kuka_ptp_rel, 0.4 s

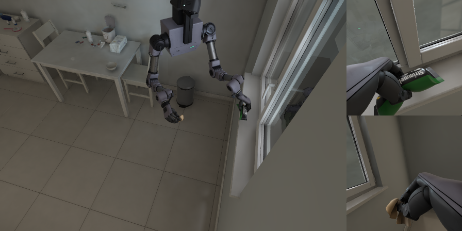R joints 1 14 115 11 -39 56, 579 -297 344, 65 51 -56, 74 -58 34, 0, tips 16 32 124, 20 44 123, 5 40 121, -11 47 122, -28 48 109. L joints 35 -3 85 155 79 -125, 695 192 315, 34 -14 -93, -60 -79 -10, 14, tips 16 -29 125, 21 -57 126, 5 -58 125, -11 -53 122, -29 -53 109. Torso joints 559. Base. Camera 1412 -724 1565, -57 26 -78, 42 91 -1

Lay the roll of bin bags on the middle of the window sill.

R: PTP_REL {A1 -0.07, A2 -0.02, A3 0.06, A4 -0.03, A5 0.00, A6 0.01}
L: PTP_REL {A1 11.88, A2 0.24, A3 -23.19, A4 -2.60, A5 -2.42, A6 -2.48}
L: GRIP(0.0)
